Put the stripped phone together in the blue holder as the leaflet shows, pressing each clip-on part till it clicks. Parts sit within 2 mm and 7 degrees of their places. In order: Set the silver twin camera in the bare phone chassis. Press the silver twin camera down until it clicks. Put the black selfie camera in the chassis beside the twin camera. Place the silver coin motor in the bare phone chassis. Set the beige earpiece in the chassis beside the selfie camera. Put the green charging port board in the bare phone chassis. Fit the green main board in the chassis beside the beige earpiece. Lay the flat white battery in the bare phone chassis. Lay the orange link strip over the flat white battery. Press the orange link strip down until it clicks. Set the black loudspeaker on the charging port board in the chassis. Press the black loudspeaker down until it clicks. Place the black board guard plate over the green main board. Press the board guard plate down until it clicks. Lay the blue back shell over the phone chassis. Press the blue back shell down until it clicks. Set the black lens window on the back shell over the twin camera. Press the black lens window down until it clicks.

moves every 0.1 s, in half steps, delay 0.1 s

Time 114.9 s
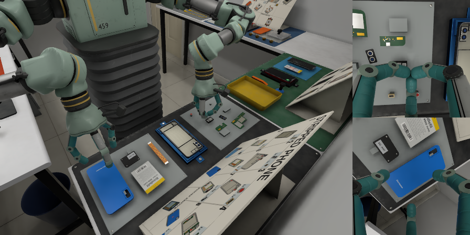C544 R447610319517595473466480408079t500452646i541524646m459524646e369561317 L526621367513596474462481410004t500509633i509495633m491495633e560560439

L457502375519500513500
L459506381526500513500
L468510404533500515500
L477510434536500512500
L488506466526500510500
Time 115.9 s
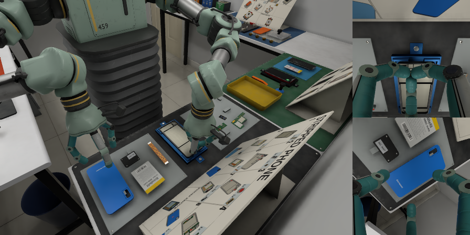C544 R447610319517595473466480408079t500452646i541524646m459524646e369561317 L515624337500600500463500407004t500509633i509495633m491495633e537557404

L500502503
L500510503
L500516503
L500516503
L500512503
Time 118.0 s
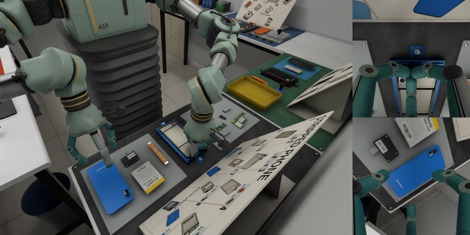C544 R447610319517595473466480408079t500452646i541524646m459524646e369561317 L516628337500600500463500407004t500509633i509495633m491495633e536559404

Lt500508500i506496500m494496500
Lt500507500m495497500
Li503498500
hold
hold
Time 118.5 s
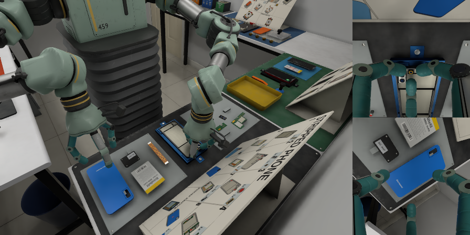C544 R447610319517595473466480408079t500452646i541524646m459524646e369561317 L516628337500600500463500407020t500518633i516491633m485491633e536559404

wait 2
L500494503
L500488503
L500480503
L501476507497500500500
L500478518483500496500
L501480536470500491500
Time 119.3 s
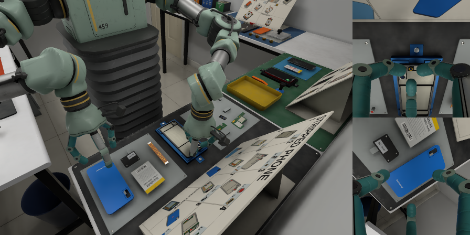C544 R447610318517595473466480408079t500452646i541524646m459524646e369561317 L515625337500600499463499407020t500518633i516491633m484491633e537558404

L498484564463500489500e565528586
L495484589466500489500
L494488606472500492500
L494490613482500494500
L494496616497500497500
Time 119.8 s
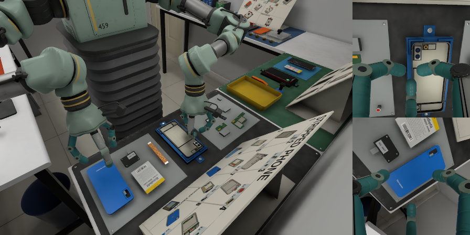C544 R447610319518595473466480408079t500452646i541524646m459524646e369561317 L515622352508597476462480409020t500518633i516491633m484491633e550562421

L496498615511500501500
L495504610524500507500
L496506602530500509500
L498510582534500513500
L500510557534500513500
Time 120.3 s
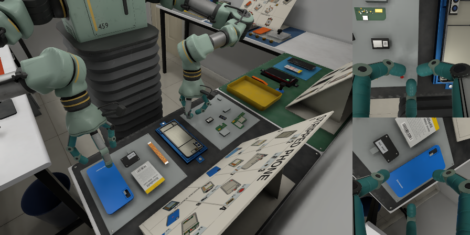C544 R447610319517595473466480408079t500452646i541524646m459524646e369561317 L514623375506599486463489408020t500518633i516491633m484491633e557561435

L500506531526500510500
L499502514
hold
hold
hold
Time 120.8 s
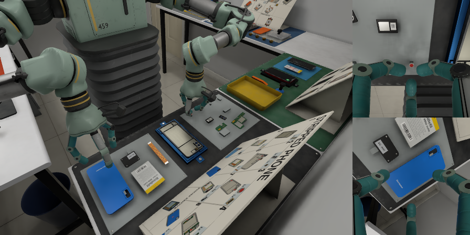C544 R447610319517595473466480408079t500452646i541524646m459524646e369561317 L514624381500600500463500407020t500518633i516491633m484491633e558560435

L501508502
L501518502
L501526502500502500500
L500524503
L498516501
L498510501498500501500
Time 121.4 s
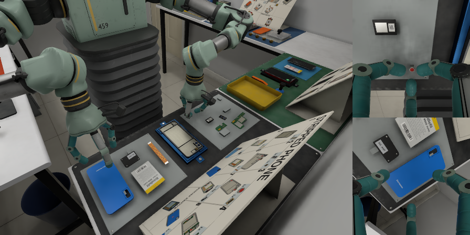C544 R447610319517595473466480408079t500452646i541524646m459524646e369561317 L514628381500600500462500407020t500518633i516491633m484491633e557562435

hold
hold
hold
Lt500495500i496502500m504502500
Lt500494500i495503500
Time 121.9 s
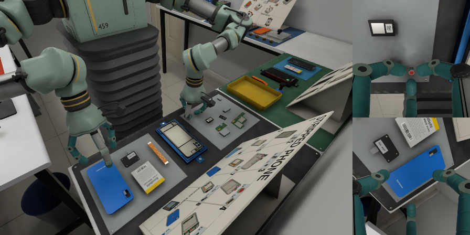C544 R447610319517595473466480408079t500452646i541524646m459524646e369561317 L514630381500600500462500407020t500518633i516491633m484491633e557563436

L500498503m505503500
Lt500495500i495503500m505503500
Lt500495500i495503500m505503500
Lt500495500i495503500m505503500
Li497502500m502501500
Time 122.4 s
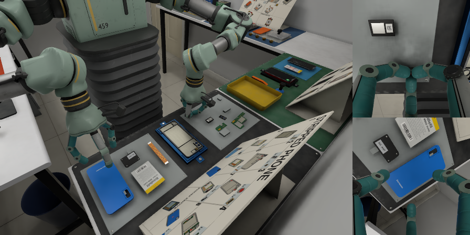C544 R447610319517595473466480408079t500452646i541524646m459524646e369561317 L514630381500600500462500407004t500509633i509495633m491495633e557563436

Lt500498498i497502497m503502497
Lt500498497
hold
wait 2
L500492503
L500486503
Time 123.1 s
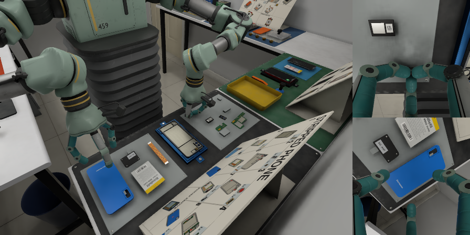C544 R447610319517595473466480408079t500452646i541524646m459524646e369561317 L514630381500600500462500407004t500510633i509495633m491495633e557563436

L500478503
L497472500
L484472490493500498500
L465476477486500496500
L435480455
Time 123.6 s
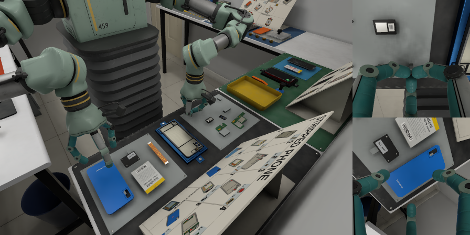C544 R447610319517595473466480408079t500452646i541524646m459524646e369561317 L514626380500600499462499407004t500510633i509495633m491495633e558561435

L415484438
L417492436504498502500e443510405
L434500451513498503500e447512422
L462502472
L482500491507500502500
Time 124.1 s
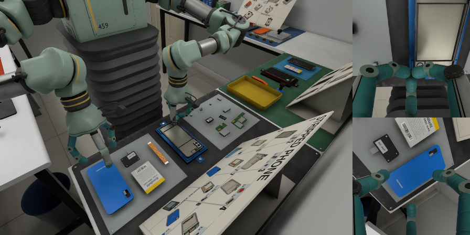C544 R447610318517595473466480408079t500452646i541524646m459524646e369561317 L499624369501600497463498407004t500510633i509495633m491495633e549562419

hold
hold
hold
hold
hold
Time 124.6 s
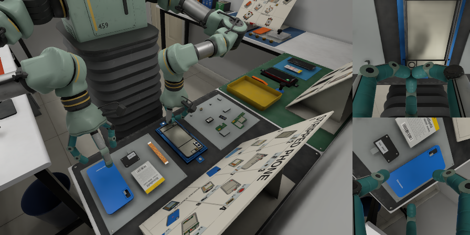C544 R447610319517595473466480408079t500452646i541524646m459524646e369561317 L497624367500600500463500407004t500510633i509495633m491495633e546563417

hold
L501498502
hold
hold
L501498502
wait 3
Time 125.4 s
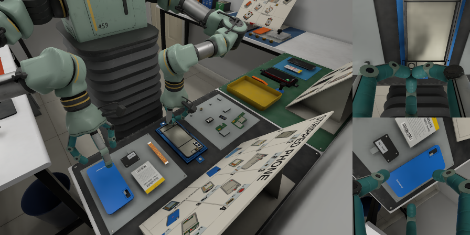C544 R447610319517595473466480408079t500452646i541524646m459524646e369561317 L497624367500600500463500407004t500510633i509495633m491495633e546563417

L500506503
L498514501
L498518501
L498516501
L500510503
hold
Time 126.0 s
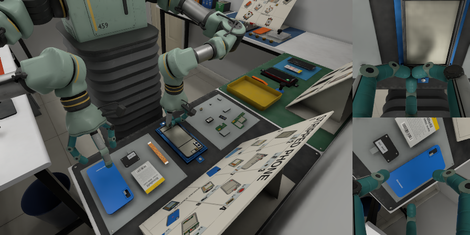C544 R447610319517595473466480408079t500452646i541524646m459524646e369561317 L497627367500600500463500407004t500510633i509495633m491495633e546565417

hold
hold
Lt500498499i498501499m503501499
Lt500499500i499500500m501500500
Lt500501500i501500500m499500500
Lt500503500i502499500m498499500
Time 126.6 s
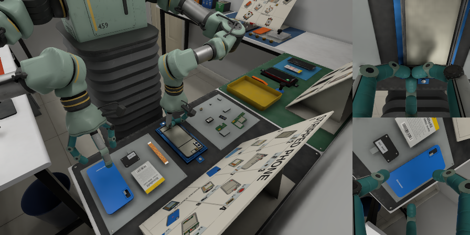C544 R447610319517595473466480408079t500452646i541524646m459524646e369561317 L497628367500600500463500407004t500509633i509495634m491495634e546565417

Lt500504500i503498500m496498500
Lt500508500i506496500m494496500
Li505497499m495497499
hold
hold
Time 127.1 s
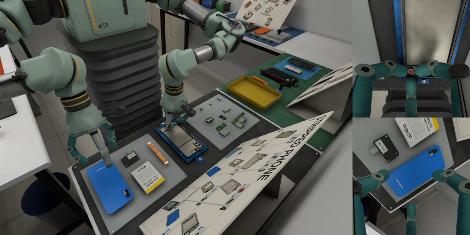C544 R447610319517595473466480408079t500452646i541524646m459524646e369561317 L497628367500600500463500407017t500517633i514492633m486492633e546565417

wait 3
L500494503i501499500m499500500
L500490503
L501482502
L503478503497500500500
L512478511487500497500
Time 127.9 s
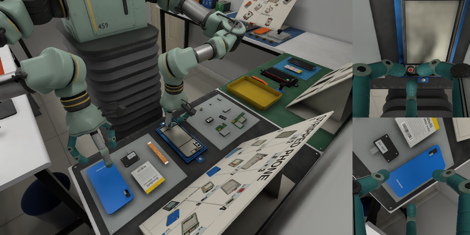C544 R447610319517595473466480408079t500452646i541524646m459524646e369561317 L497626367500600500463500407021t500519633i516490633m484491632e546564417

L523480525475500495500
L547482544470500491500
L568486561471500490500
L585490570482498491500
L591496573495498494500
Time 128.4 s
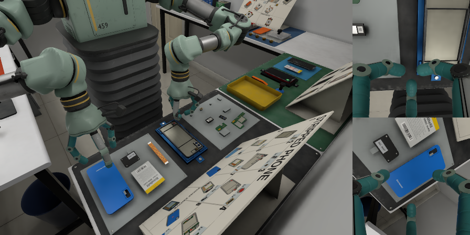C544 R447610319518595473466480408079t500452646i541524646m459524646e369561317 L505623373505598483463486408021t500519633i516490633m484491633e553563428

L592500572509500498500
L586504567520500502500
L572506553528500508500
L550508536529500513500
L526506520523500512500
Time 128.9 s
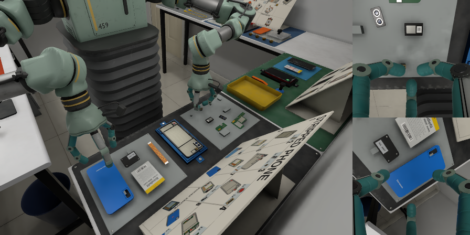C544 R447610319517595473466480408079t500452646i541524646m459524646e369561317 L523624387504600493463495407021t500519633i516490633m484491633e562558447

L510502510
hold
hold
hold
hold
L498508501
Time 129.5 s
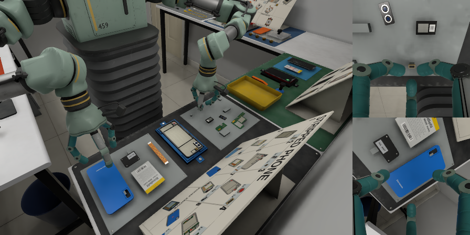C544 R447610319517595473466480408079t500452646i541524646m459524646e369561317 L526625389500600500463500407021t500519633i516490633m484491633e563557448

L498518501
L498526501
L498524501
L498518501
L500510503
